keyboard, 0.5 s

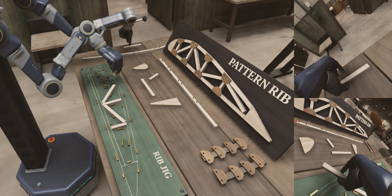R -165 575 945, 1 100 1, 95 0 -32, 2, tips 15 33 124, 16 57 125, 7 44 64, -9 41 57, -21 41 52. L -134 615 1365, 0 100 0, 36 0 -93, 16, tips 15 -25 124, 15 -69 126, 6 -44 74, -10 -40 66, -21 -39 59. Base. Camera 659, -1 62 78, 100 2 0

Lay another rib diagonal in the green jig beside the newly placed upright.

R> a40 r4 s29 e27 x2 middle 0 1 -1 ring -1 1 -1
